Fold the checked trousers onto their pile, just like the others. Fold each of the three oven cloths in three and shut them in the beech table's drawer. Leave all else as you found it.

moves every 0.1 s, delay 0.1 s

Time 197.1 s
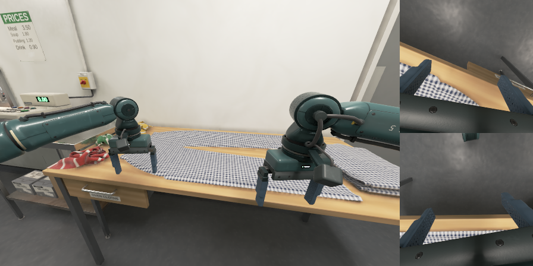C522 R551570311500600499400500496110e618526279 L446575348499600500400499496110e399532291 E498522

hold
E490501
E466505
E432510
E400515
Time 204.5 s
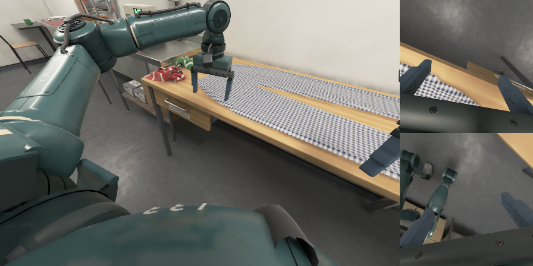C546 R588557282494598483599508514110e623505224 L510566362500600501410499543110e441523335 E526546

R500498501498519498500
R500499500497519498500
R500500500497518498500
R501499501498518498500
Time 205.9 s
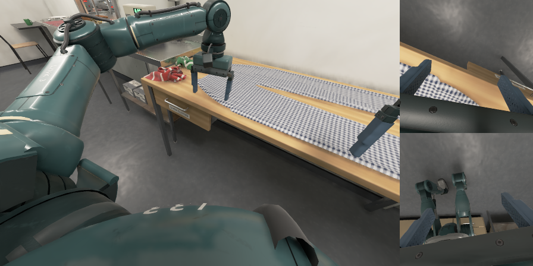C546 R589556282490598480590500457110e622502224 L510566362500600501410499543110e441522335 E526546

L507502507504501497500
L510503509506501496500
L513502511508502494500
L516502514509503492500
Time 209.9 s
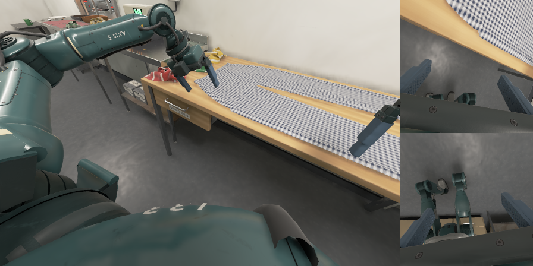C546 R589556282490598480590500457110e622502224 L501561367546588514582465454110e412528325 E526546

L469504518510498516500
L471501517509497515500
L475499515509497512500
L479499512507497510500
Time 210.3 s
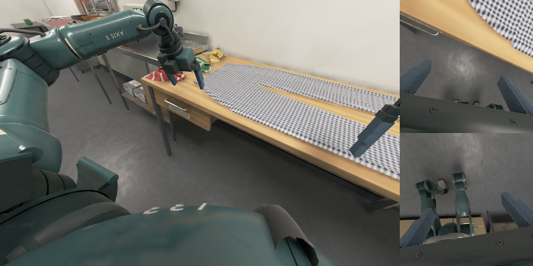C546 R589556282490598480590500457110e622502224 L488562375524593529588491454110e411527324 E526546

L483498509505497508500e499503500
L487498507504498507500e501502501
L491499505503499505500
L496499502502499502500
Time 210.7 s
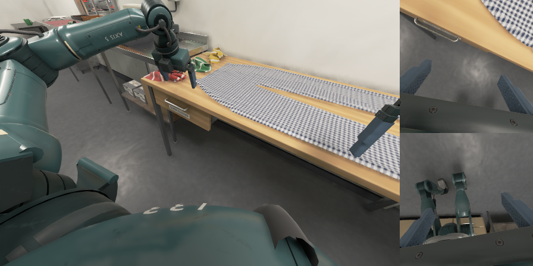C546 R589556282490598480590500457110e622502223 L481562379513592536590504457110e410527324 E526546

hold
hold
L500500501
B503499499
L500500500 B509498497
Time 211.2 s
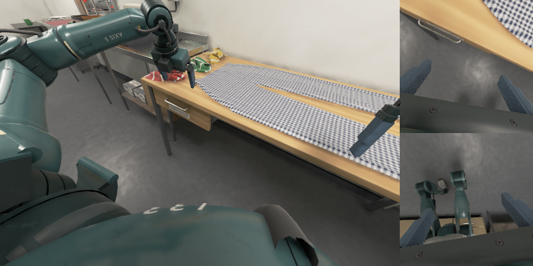C546 R589556282490598480590500457110e622502224 L481562379512592537591506458110e410527324 E526546

B518496494
B528494492
B537492489
B545490486
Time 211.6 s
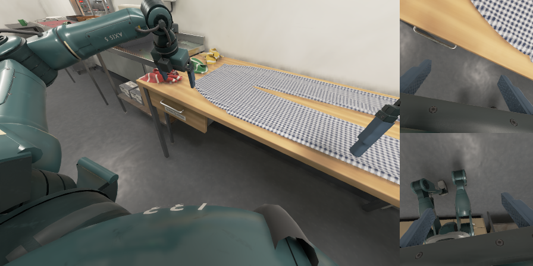C546 R589556282490598481590500457110e622502224 L481561379512592537590506458110e410527324 E526546

B553489484
B558487483
B562486481
B565485480
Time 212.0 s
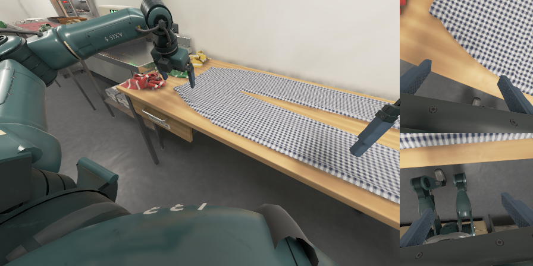C546 R589556282490598480590500457110e622502224 L481562379512592537590506458110e410527324 E526546

B568485479
B569485479
B568485479
B566485480
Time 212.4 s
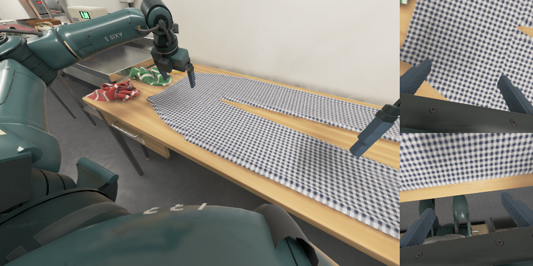C546 R589556282490598480590500457110e622502223 L481562379512592537590506458110e410527324 E526546

B562486481
B557487483
B551488484
B544490486
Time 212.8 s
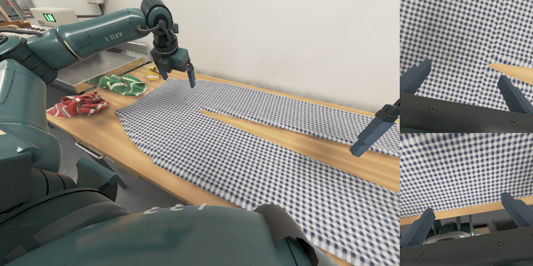C546 R589556282490598480590500457110e622502223 L481562379512592537591506458110e410527324 E526546

B537492489
B528494492
B519496494
B509498497
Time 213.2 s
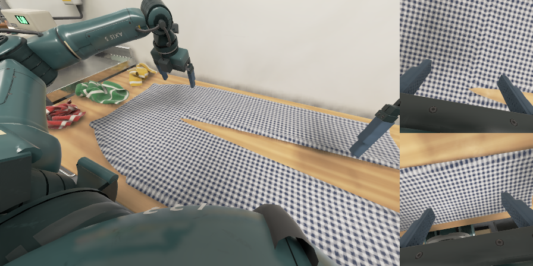C546 R588556282490598480590500457110e621502223 L481562379511592537591506458110e410527323 E526546

hold
hold
hold
hold
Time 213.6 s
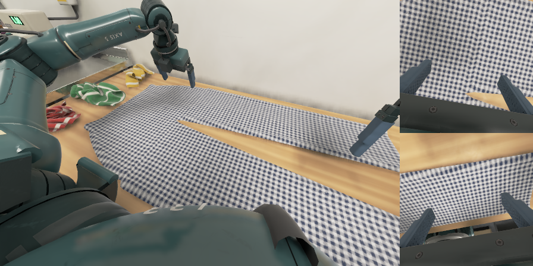C546 R589556282490598480590500457110e622502224 L481561379512592537591506458110e410527324 E526546

hold
hold
E490499
E465496
E434493
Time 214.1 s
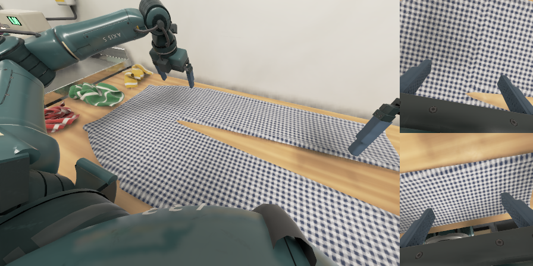C546 R587556284491598480591500459110e622502226 L478562379511592538591506460110e408527322 E525546

E413490
E412490
E433493
hold
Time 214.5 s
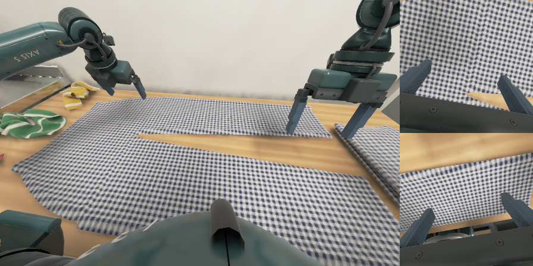C544 R565557309498598478600500491110e616503266 L430562362498592539600506492110e383528286 E505544

hold
hold
hold
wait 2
R501500502500500500470 L499500501500500500470
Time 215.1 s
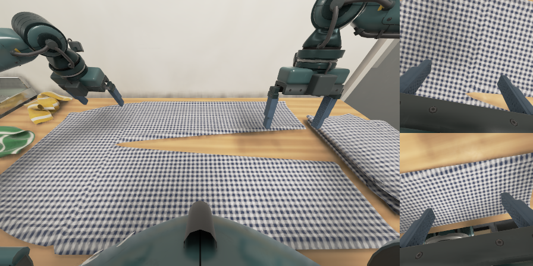C543 R557557314500598478600500500110e612503276 L418563355494592539600506501110e378528275 E500543

R505500510502500500500 L495500504
R511501521505500500500 L490500508501500501500
R517502533508500500500 L485501513
R520503541509500500500 L481502516501500501500
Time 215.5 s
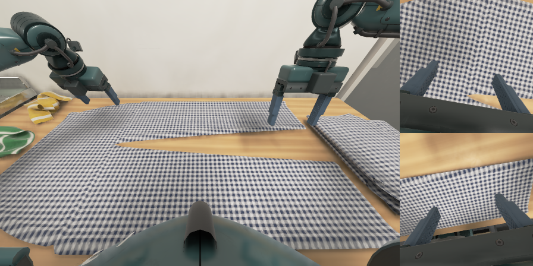C543 R560557319500598481600500500087e613504276 L416562357494592539600506501086e378528275 E500543

R521504544510500499500 L480503518502500501500
R521504543510500499500e497503506 L480503518
R520505543511500500500e497503506 L480504517502499501500
R520507544511500500500e496505508 L481505518502499501500
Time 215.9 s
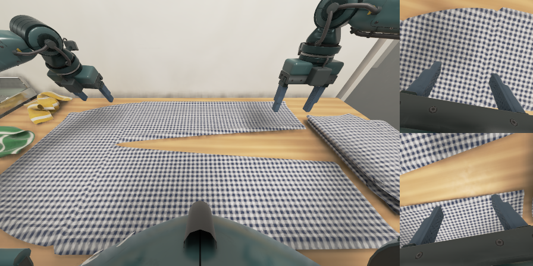C543 R568559337500600495600500500080e612506279 L408563364493591541600507501080e379529276 E500543

R519508543510500499500 L483506518502500501500
R518508543511500499500 L483506518502500501500
R517509541511500500500 L483506518502500502500
R516509541511500500500 L484507518
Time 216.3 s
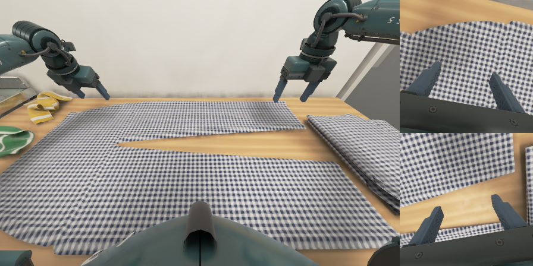C543 R577562355501599510600499500080e610508283 L400566371491590543600509502080e380530278 E500543

R515510541511500499500 L486508518502500501500
R514511541511499499500 L486508518502499501500
R513511539510499500500 L486509519502499501500
R513512539510500500500 L487510519502500501500
